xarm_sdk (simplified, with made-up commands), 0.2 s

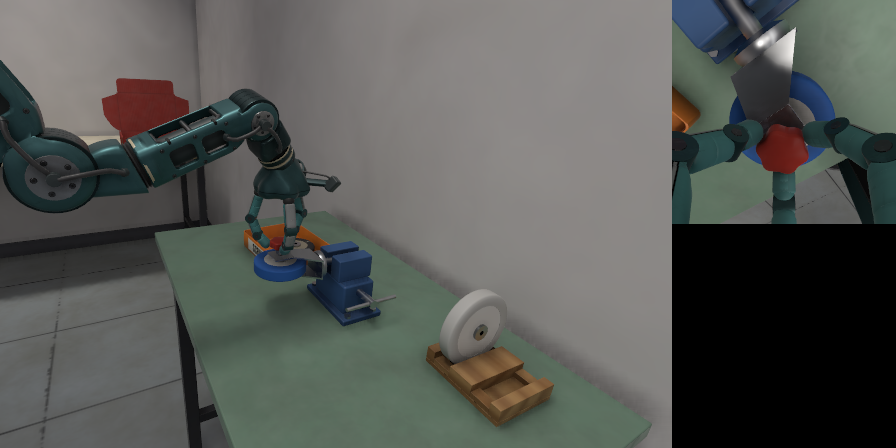R 543 120 149, -1 0 -100, -84 -54 1, 35, tips 0 -27 152, 22 12 152, -22 13 152. Base. Camera 367 -528 446, 38 85 -36, 92 -38 6
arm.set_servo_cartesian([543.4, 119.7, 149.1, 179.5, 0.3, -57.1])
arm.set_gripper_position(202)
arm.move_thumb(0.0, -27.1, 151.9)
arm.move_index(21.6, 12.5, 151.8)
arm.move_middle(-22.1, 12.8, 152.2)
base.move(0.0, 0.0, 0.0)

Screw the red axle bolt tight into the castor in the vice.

arm.set_servo_cartesian([543.4, 119.7, 149.1, 179.5, 0.3, -41.1])
arm.set_gripper_position(218)
arm.move_thumb(0.0, -28.5, 151.6)
arm.move_index(23.6, 13.5, 151.8)
arm.move_middle(-22.3, 13.3, 151.8)
